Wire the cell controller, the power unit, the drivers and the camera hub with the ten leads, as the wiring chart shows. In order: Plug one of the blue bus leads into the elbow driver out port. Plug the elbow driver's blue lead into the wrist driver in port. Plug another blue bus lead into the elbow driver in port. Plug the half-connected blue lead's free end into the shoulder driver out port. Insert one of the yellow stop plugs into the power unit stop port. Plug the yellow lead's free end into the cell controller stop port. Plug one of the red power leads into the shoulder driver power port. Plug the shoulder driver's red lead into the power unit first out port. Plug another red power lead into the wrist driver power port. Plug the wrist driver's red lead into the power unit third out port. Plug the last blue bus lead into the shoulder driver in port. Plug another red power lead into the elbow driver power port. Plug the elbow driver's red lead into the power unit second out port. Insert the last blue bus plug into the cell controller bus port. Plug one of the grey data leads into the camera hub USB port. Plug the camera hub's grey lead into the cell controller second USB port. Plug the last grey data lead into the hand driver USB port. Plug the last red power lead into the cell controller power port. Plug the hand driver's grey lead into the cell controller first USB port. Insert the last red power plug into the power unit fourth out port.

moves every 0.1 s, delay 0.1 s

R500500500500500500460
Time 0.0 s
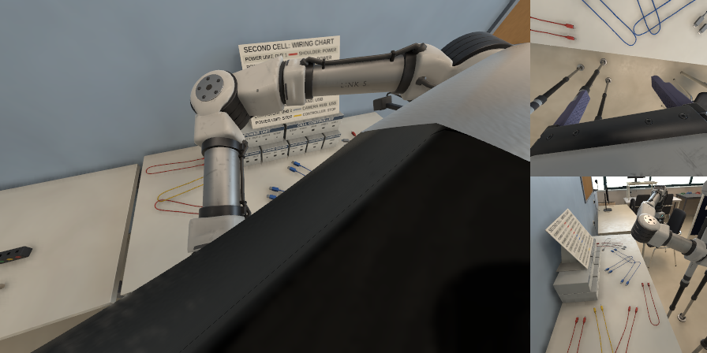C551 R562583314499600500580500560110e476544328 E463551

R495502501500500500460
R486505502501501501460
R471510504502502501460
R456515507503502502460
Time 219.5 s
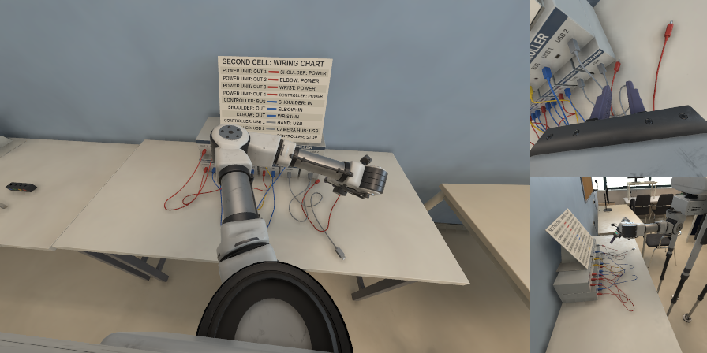C549 R561633361492578562590532471027e479571335 E505549

R502513534
R494518525
R489521518
R489520512e491508498
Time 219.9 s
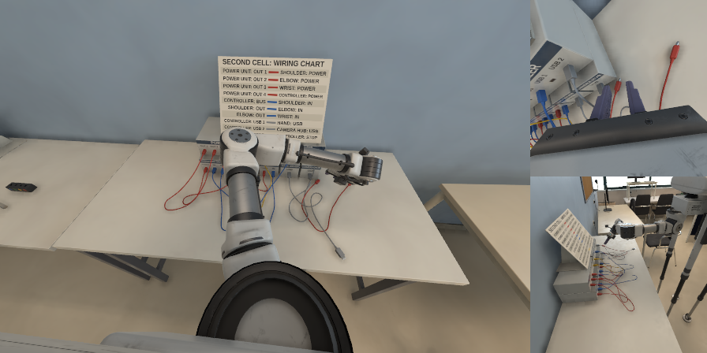C549 R562637372493578562590532471027e479574335 E505549

R491517508e493505500
R495511505
R497506503
hold
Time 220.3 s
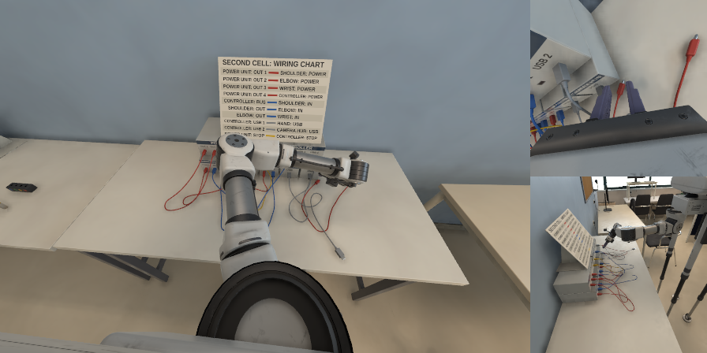C549 R559645376493578562590532470027e476577335 E505549

hold
R500500500
hold
hold
hold
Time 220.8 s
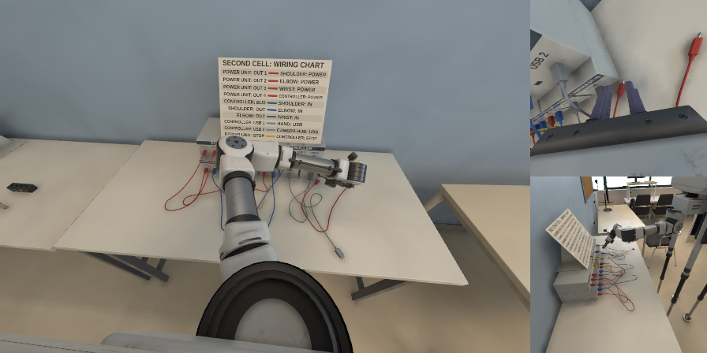C549 R559646376493578562590531470027e476578335 E505549

R499503501500499501500
R498506502
R497509503499498502500
R496511503499497502500
R498509502499497502500
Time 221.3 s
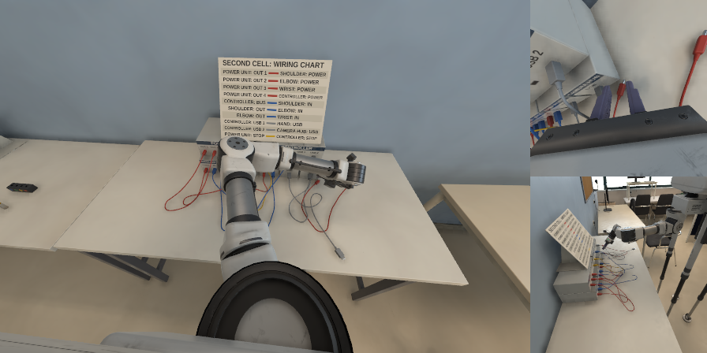C549 R558649377490578561590533472027e478580335 E505549

R499505501
hold
R499500500
hold
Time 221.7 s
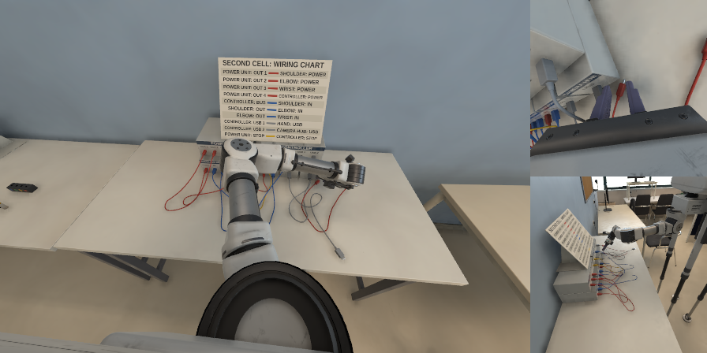C549 R557651378488579561590534474027e478581335 E505549

hold
hold
R499502500
R499505500
R498506501
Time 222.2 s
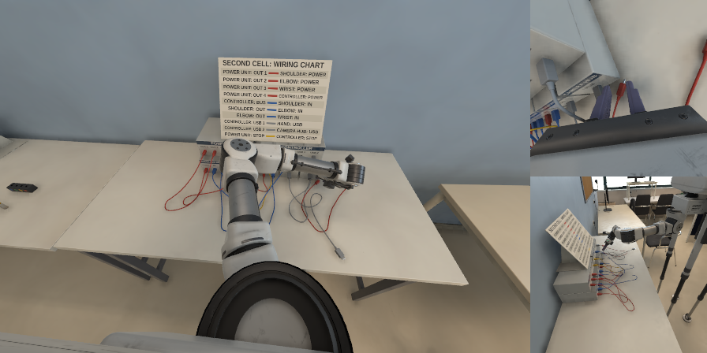C549 R557651378488579561590534474027e478581335 E505549

R498506501
R498505501
R498506500
R498506501e499500500
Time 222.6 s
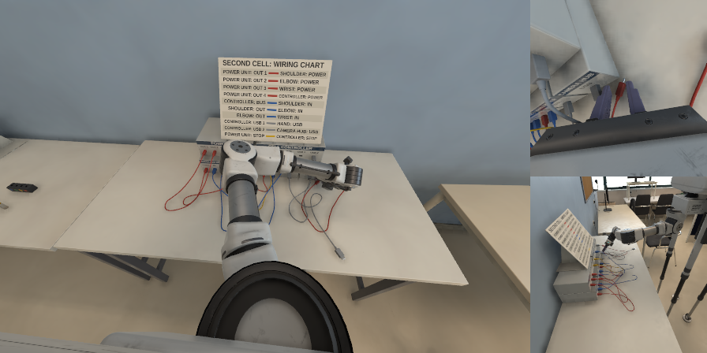C549 R556653378488579561590534474027e478583335 E505549

R498506501e499500500
R498505501e500501500
R498504500
R498504500
